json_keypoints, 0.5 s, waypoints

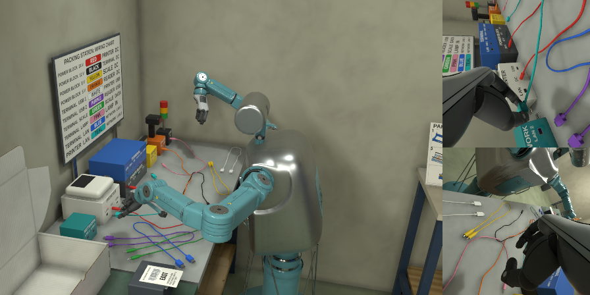R 491 -397 198, 23 12 -96, -50 87 -1, 12, tips 18 28 107, 17 66 108, 7 44 74. L 591 331 98, 66 21 -72, -32 95 -2, 5, tips 15 -32 124, 16 -58 126, 7 -45 63. Base. Camera -11 1639 974, 17 -90 -40, -98 -20 4
{"right": {"points": [463.1, -411.7, 313.8, 498.9, -410.8, 198.1, 482.7, -382.8, 197.9], "thumb": [17.8, 27.6, 106.9], "index": [17.3, 66.1, 107.8], "middle": [6.7, 43.7, 73.9]}, "left": {"points": [512.3, 305.3, 185.0, 587.1, 342.4, 97.9, 595.1, 318.9, 98.3], "thumb": [15.0, -31.9, 124.2], "index": [15.8, -58.4, 125.8], "middle": [6.9, -44.9, 63.1]}, "base": [0.0, 0.0, 0.000]}

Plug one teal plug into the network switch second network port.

{"right": {"points": [463.2, -411.6, 313.8, 499.1, -410.8, 198.2, 482.7, -382.6, 197.9], "thumb": [17.8, 27.7, 106.9], "index": [16.8, 66.8, 107.4], "middle": [6.7, 43.8, 74.1]}, "left": {"points": [552.0, 366.3, 133.4, 635.2, 376.3, 47.0, 635.6, 356.3, 47.4], "thumb": [17.0, -41.9, 121.7], "index": [17.3, -48.4, 122.3], "middle": [6.8, -44.9, 63.0]}, "base": [0.0, 0.3, 0.000]}
